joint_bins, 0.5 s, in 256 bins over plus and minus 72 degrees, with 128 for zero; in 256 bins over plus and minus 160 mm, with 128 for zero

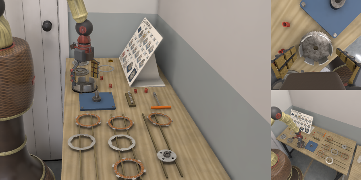R joints 7 14 42 106 0 18 34, 462 -52 857, -1 0 -100, -66 -75 0, 132. Torso joints 279. Base. Camera 556 -1539 1544, 10 89 -44, 99 -8 6

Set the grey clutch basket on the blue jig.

128 129 128 128 128 128 128 203 128 128 128 128
